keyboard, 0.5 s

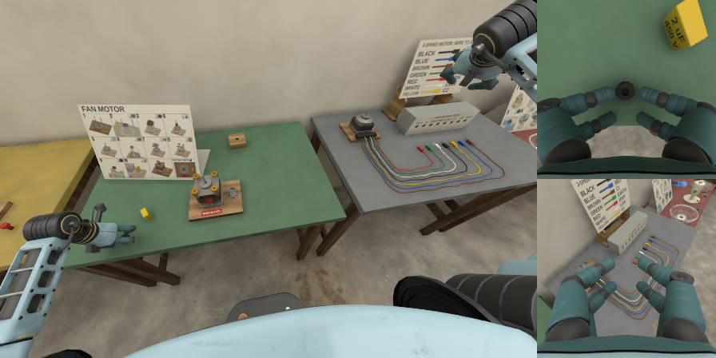R 518 205 493, 58 57 58, 71 0 -71, 28, tips 18 -22 131, 19 22 131, -19 22 131, -19 -23 131. L -497 610 209, -3 98 21, 98 -1 18, 24, tips 18 20 109, 19 -20 109, -19 -20 109, -19 20 109. Base. Camera 1445, 0 79 61, 100 0 0

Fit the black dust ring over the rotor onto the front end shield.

R> x1 L> a2 f16 w5 k5 l1
